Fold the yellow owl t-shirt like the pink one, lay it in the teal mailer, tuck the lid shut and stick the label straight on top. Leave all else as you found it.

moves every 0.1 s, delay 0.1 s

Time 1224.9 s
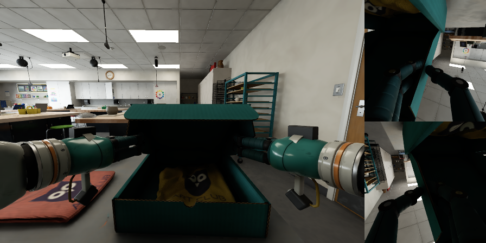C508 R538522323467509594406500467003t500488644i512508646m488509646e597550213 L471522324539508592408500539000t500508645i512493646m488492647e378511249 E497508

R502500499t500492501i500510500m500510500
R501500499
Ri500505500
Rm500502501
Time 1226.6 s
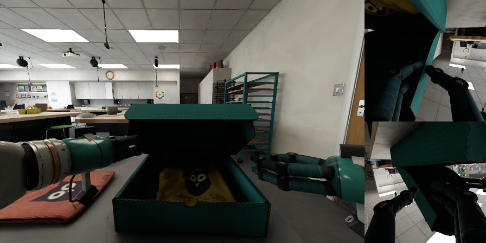C508 R545529311433516573426501432024t500479646i512520646m488520647e635513214 L472522324539508592408500539000t500508645i512493646m488493647e378511249 E497508

R514496503498491498500
R508498502
R503499501
Li500512493m500510495
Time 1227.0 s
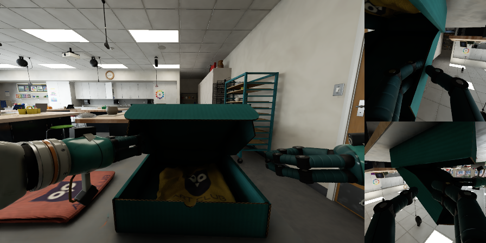C508 R551528312425521563436500423024t500479646i512520646m488520647e641491222 L472522324539508592408500539000t500508645i512493646m488492647e378511249 E497508

hold
R500499501t500505500i500497501m500495500
R504495502499497498500t500506500i500496501m500494500
R507490503498494496500t500506500
R509485506497490494500t500506500i500494500m500494500
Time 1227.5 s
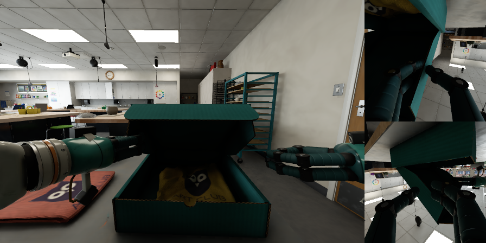C508 R551527312424522561437500422018t500482646i512518647m488517647e641487223 L472522324539508592408500539000t500508645i512493646m488493646e378511249 E497508

R511480508496488493500t500506500i500494500m500494500
R511478510496487492500t500506500i500494500m500494500
R508479510496486492500t500506500i500494500m500494500
R505481510495487491500t500506500i500494500m500494500
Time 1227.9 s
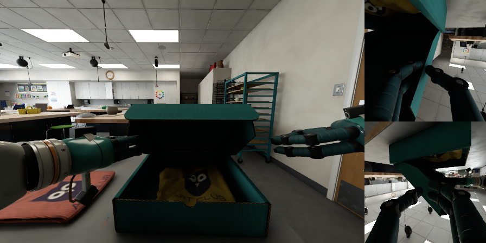C508 R555519315418532546452502413005t500489646i512512647m488510647e639463233 L472522324539508592408500539000t500508645i512493646m488492646e378511249 E497508

R502483510495487491500i500494499 Lt500491497
R500484511495487491500t500504498m500496498
R498485512496487491500t500506497i500495498m500495498
R494486514497488490500t500508496i500494497m500493497
